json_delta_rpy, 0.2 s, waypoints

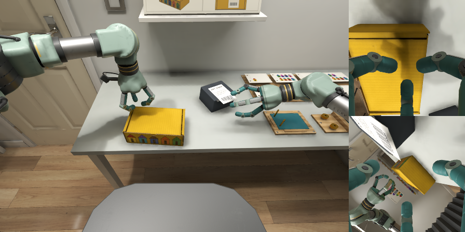R 566 -242 100, 19 85 -48, -95 4 -30, 79, tips 0 -49 147, 40 23 147, -41 24 147. L 548 138 112, 2 0 -100, 90 43 2, 28, tips 0 22 132, 19 -11 132, -19 -11 132. Base. Head 0 47. Camera 106 -1 530, 68 0 -74, 0 -100 0

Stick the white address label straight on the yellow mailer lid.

{"right": {"position": {"x": 33.4, "y": -33.1, "z": -9.1}, "rotation": {"roll": 7.4, "pitch": -9.5, "yaw": 2.7}, "grip": 0.45, "thumb": {"thumb_x": 0.0, "thumb_y": 8.9, "thumb_z": 0.0}, "index": {"index_x": -6.2, "index_y": -4.1, "index_z": 0.0}, "middle": {"middle_x": 5.9, "middle_y": -3.8, "middle_z": 0.0}}, "left": {"position": {"x": -0.4, "y": 1.2, "z": 1.0}, "thumb": {"thumb_x": 0.0, "thumb_y": -0.1, "thumb_z": 0.0}, "index": {"index_x": -0.3, "index_y": -0.2, "index_z": -0.2}, "middle": {"middle_x": 0.7, "middle_y": -0.1, "middle_z": -0.3}}, "base": {"forward": 0.3, "left": 0.3, "turn_left": 0.0}, "head": {"pan": -0.1, "tilt": 0.0}}
